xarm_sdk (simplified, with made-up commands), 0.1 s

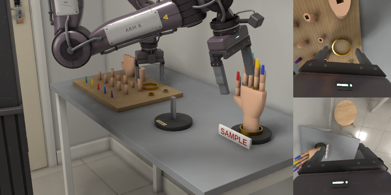R 449 -366 1025, 23 -8 -97, -85 -51 -16, 110. L 468 384 808, 0 0 -100, 100 -8 0, 90. Base. Camera -64 -1261 1346, 28 90 -34, 95 -31 -2
right.set_servo_cartesian([449.0, -365.9, 1024.8, -170.7, -10.7, -60.8])
right.set_gripper_position(850)
left.set_servo_cartesian([468.0, 383.8, 807.5, 180.0, -0.3, 85.6])
left.set_gripper_position(695)
base.move(0.0, 0.0, 0.0)

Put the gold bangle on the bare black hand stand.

right.set_servo_cartesian([449.0, -365.8, 1024.8, -170.7, -10.7, -60.7])
left.set_servo_cartesian([467.0, 382.4, 807.7, 180.0, -0.3, 84.2])
base.move(0.1, 0.0, 0.0)
